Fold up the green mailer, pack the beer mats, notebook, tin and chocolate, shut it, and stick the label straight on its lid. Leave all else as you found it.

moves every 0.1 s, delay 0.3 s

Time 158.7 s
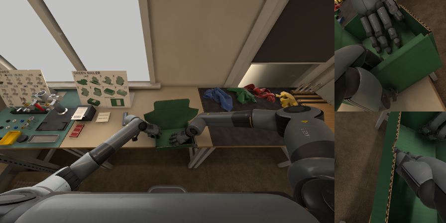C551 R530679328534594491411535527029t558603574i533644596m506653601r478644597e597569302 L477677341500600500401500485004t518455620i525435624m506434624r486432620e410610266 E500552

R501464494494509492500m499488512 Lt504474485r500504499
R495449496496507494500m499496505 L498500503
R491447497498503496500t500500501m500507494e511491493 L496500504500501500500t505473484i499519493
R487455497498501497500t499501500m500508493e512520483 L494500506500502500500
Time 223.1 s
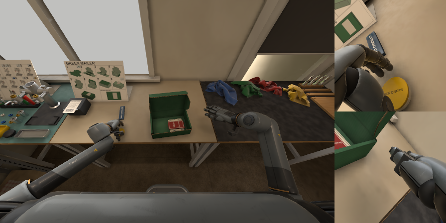C551 R569638343497600508457491590028t558603574i533643597m506652602r478644597e589612234 L423659341500600500515500401087t517505624i528402625m506401625r483402621e384591239 E500552

L500506500
L500500499
hold
hold
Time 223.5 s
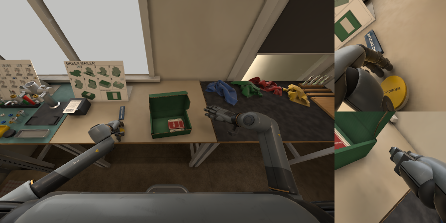C551 R569638343497600508457491590028t558603574i533643597m506652602r478644597e589613234 L423661341500600500515500401086t517505624i528402625m506402624r483402621e385592239 E500552

hold
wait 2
Lt500499500i500502500m500502500r500502500
Lt500496500i500505500m500505500r500504500
Lr500504500
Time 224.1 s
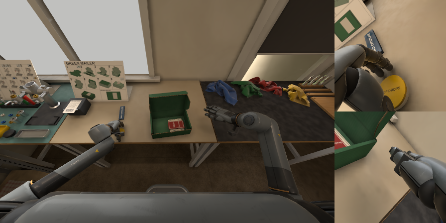C551 R569638343497600508457491590028t558603574i533643597m506652602r478644597e589612234 L423661341500600500515500401086t517505624i528403625m506402625r483402621e384592239 E500552

Li500505500m500505500r500504500
Lt500497500i500505500m500505500r500504500
Lt500497500i500505500m500505500r500504500
Li500505500m500505500r500505500
Lt500497500i500505500m500505500r500505500
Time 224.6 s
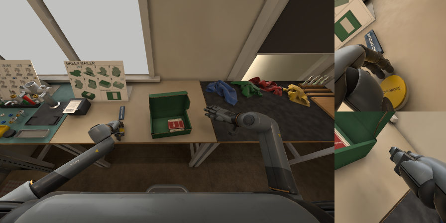C551 R569638343497600508457491590028t558603574i533643597m506652602r478644597e589612234 L423661341500600500515500401076t517501624i528409625m506407625r483408621e384592239 E500552

Li500505500m500505500r500505500
Lt500497500i500505500m500505500r500505500
Li500505500m500505500r500505500
Lt500497500i500505500m500505500r500505500
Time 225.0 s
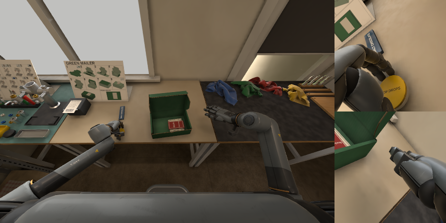C551 R569638343497600508457491590028t558603574i533643597m506652602r478644597e589612234 L423661341500600500515500401066t517497624i527416625m506413625r484414621e384592239 E500552

Li500505500m500505500r500505500
Lt500497500i500505500m500505500r500505500
Li500505500m500505500r500505500
Lt500497500i500505500m500505500r500505500
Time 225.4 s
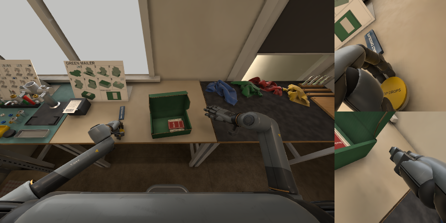C551 R569638343497600508457491590028t558603574i533643597m506652602r478644597e589612234 L423661341500600500515500401056t517494624i526422625m506420625r484420621e384592239 E500552

Lt500497500i500505500m500505500r500505500
Lt500501500i500501500m500505500r500505500
Lt500498500i500502500m500501500r500505500
Lt500492499i500504499
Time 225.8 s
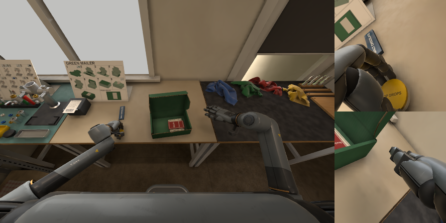C551 R569638343497600508457491590028t558603574i533643597m506652602r478644597e589612234 L423661341500600500515500401050t517492624i526426625m506425625r485427621e384592239 E500552

Lt500486499i499507499m500501499
Lt500486499m500503499
Lt501485499i499510498m500507498r500502500
Lr500503500
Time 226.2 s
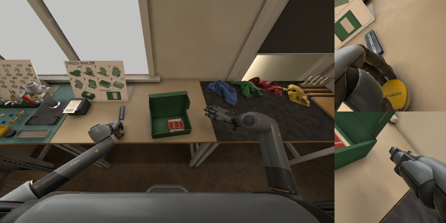C551 R569638343497600508457491590028t558603574i533643597m506652602r478644597e589612234 L423661341500600500515500401049t516491624i526426625m506424625r485431621e384592239 E500552

hold
Lr500502500
L500501500
hold
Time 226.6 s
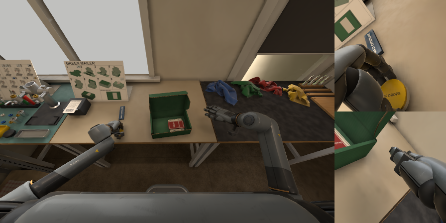C551 R569638343497600508457491590028t558603574i533643597m506652602r478644597e589612234 L423661341500600500515500401048t516491624i526427625m506425624r486433621e384592239 E500552

hold
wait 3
L500496500
L501488500500500501500
L506471499
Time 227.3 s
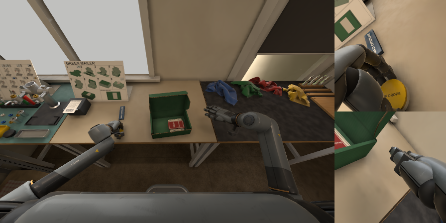C551 R569638343497600508457491590028t558603574i533643597m506652602r478644597e589613234 L423661341500600500515500401048t516491624i526428624m506426624r486434621e384592239 E500552

L514458495t503485499m500506499
L526457491
L539464488e502503509
L549476487e509514515
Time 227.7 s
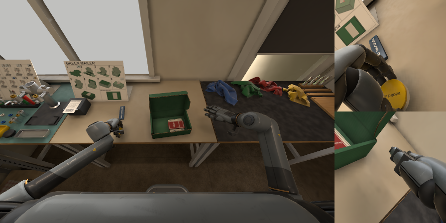C551 R569638343497600508457491590028t558603574i533643597m506652602r478644597e589612234 L426650340499600500515500401048t517491624i526428624m506426624r486434621e382589239 E500552

L554485486e517523518
L557489486e523528521
L558490487e529529525
L558493493e534529530
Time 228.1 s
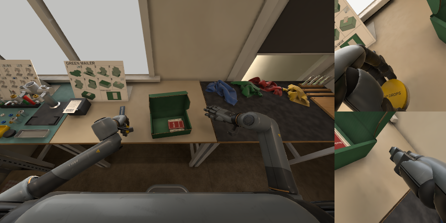C551 R569638343497600508457491590028t558603574i533643597m506652602r478644597e589612234 L445638334499600500515500401048t518491624i526428624m506426625r486434621e386594244 E500552

L558496501t500485499e540527535
L558498508e544523538
L555500515e545516537
L545505529e540508536
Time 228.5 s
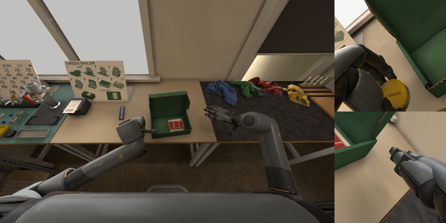C551 R569638343497600508457491590028t558603574i533643597m506652602r478644597e589613234 L474635332499600500515500401048t518491624i526428624m506426625r486434621e401607257 E500552

L531512540500500499500e531501532
L514527539e517499519
L501541530e505499506
L496546516
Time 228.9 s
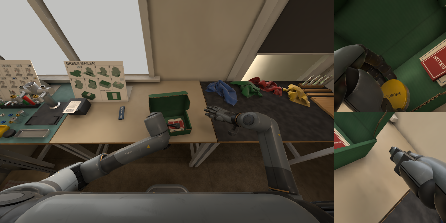C551 R569638343497600508457491590028t558603574i533643597m506652602r478644597e589612234 L491638345499600500515500401047t517491624i526428624m506426625r486434621e418611273 E500552

L496543505
L497531500
L498518499
L499508499
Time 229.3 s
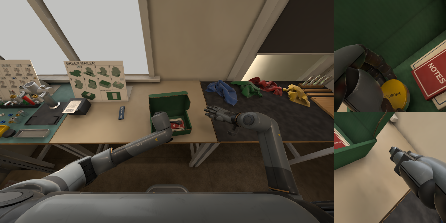C551 R569638343497600508457491590028t558603574i533643597m506652602r478644597e589612234 L491655351499600500515500401047t517491624i526428624m506426625r486434621e421611274 E500552

hold
L499501500
hold
Lt500488499i500506499m500504499
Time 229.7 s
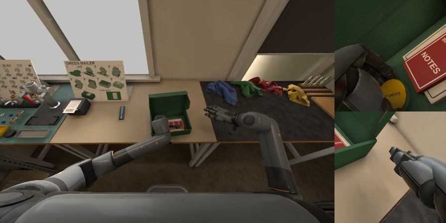C551 R569638343497600508457491590028t558603574i533643597m506652602r478644597e589612234 L491660351500600500515500401047t517491624i526428624m506426625r486434621e421612273 E500552

L499500500t500496500i500502500m500501500
L499499500t500501500i500499500m500499500r500499500
Lt500501500i500499500m500499500r500498500
L500499500t500502500i500498500m500498500r500497500
Lt500502500i500498500m500497500r500497500
Lt500505500i501493500m500493500r499493500
Lt500508500i501485500m500487500r499484500
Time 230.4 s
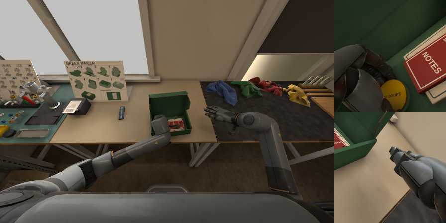C551 R569638343497600508457491590028t558603574i533643597m506652602r478644597e589613234 L491659351500600500515500401052t517493624i526426625m506424625r486432621e421612273 E500552

L500499500t500505500r499484500
L500486500t500501500r499485500
L500467500t500497500e497496507
L502454495e497495508
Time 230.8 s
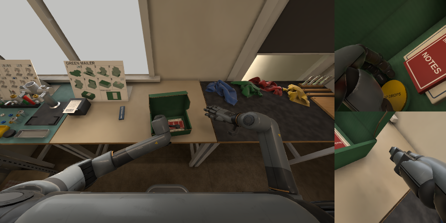C551 R569638343497600508457491590028t558603574i533643597m506652602r478644597e589612234 L491659351499600500515500401072t517500624i527412625m506411625r484416621e421612273 E500552

L503450488e500497506
L497459474t500499500e494500495
L485473460500498500500e484502481
L467487461500494500500
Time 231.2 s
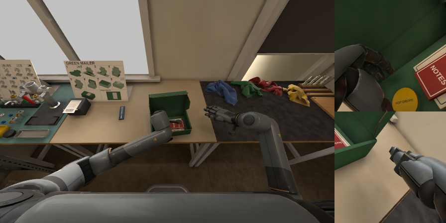C551 R569638343497600508457491590028t558603574i533643597m506652602r478644597e589612234 L492642348500600500515500401070t517497624i527411625m506410625r484410621e420611275 E500552

L451496472499491500500
L442501487499487501500
L440503499499484501500e473490472
L441504511499481501500e480491482
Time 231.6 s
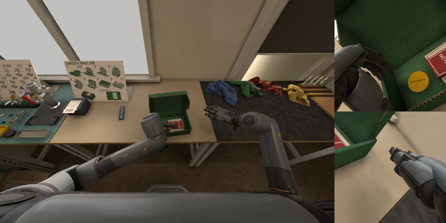C551 R569638343496600508457491590028t558603574i533643597m506652602r478644597e589613234 L479634334500600501522500402070t517497624i527411625m506410625r484410621e410611263 E500552

L443505522500478501500e490495493
L445505528500476501500e498499502
L447505531500476500500e502500508
L449505533500476500500e505500514
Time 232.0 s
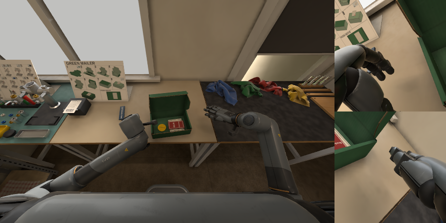C551 R569638343497600508457491590028t558603574i533643597m506652602r478644597e589612234 L450636340500600500552500415070t517497624i527411625m506410625r484410621e401607255 E500552

L451506534500475501500e508500520
L459506533501473501500e513501526
L468507532501472501500
L478508532500472501500
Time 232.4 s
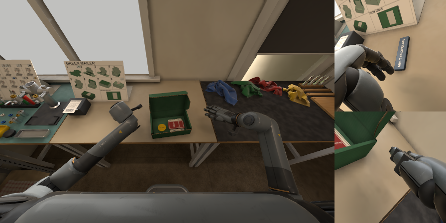C551 R569638343497600508457491590028t558603574i533643597m506652602r478644597e589613234 L428639354501600499580499440070t517497624i527411625m506410625r484410621e403607260 E500552

L484508532500472501500
L487509531501472501500
L489511531501472501500
L490515531500475501500
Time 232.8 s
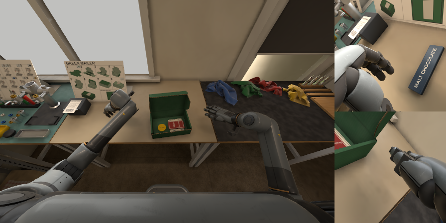C551 R569638343497600508457491590028t558603574i533643597m506652602r478644597e589612234 L418642368501600499598499479070t517497624i527411625m506410625r484410621e413607275 E500552

L492520532500479501500
L494521526501486500500
L497518519501493500500
L499511510501497501500
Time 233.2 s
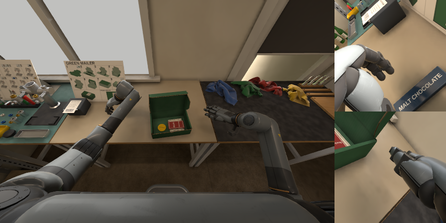C551 R569638343497600508457491590028t558603574i533643597m506652602r478644597e589612234 L414648380500600498599500512070t517497624i527411625m506410625r484410621e426600293 E500552

L500504504
hold
hold
hold
